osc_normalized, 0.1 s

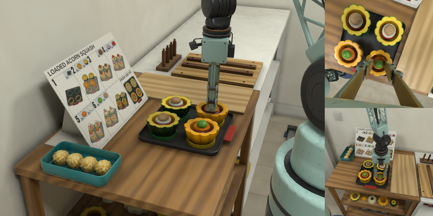R 172 -567 90, 0 0 -100, -27 -96 0, 48. Base. Camera 424 618 713, -6 -88 -48, -100 7 0

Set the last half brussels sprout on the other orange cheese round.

[0.000, 0.000, 0.044, 0.000, 0.000, 0.000, 0.46, 0.000, 0.000, 0.000]
